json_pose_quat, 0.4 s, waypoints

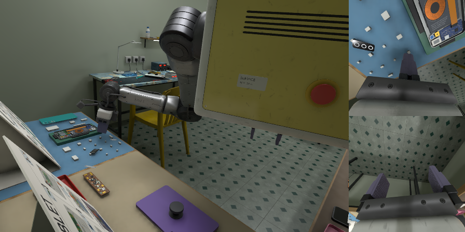R 448 -36 908, 0 0 -100, 0 -100 0, 94. L 151 606 897, -11 19 -98, 87 49 0, 0. Base. Camera -499 28 1310, 87 34 -37, 40 -91 9
{"right": {"position": [0.448, -0.036, 0.908], "rotation": [0.001, 1.000, 0.000, 0.000], "gripper": 0.094}, "left": {"position": [0.151, 0.606, 0.897], "rotation": [0.095, -0.504, -0.857, -0.055], "gripper": 0.000}, "base": [0.000, 0.000, 0.000]}

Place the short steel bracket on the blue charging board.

{"right": {"position": [0.447, -0.035, 0.908], "rotation": [0.000, 1.000, 0.000, 0.000]}, "left": {"position": [0.151, 0.590, 0.883], "rotation": [0.101, -0.541, -0.832, -0.067]}}
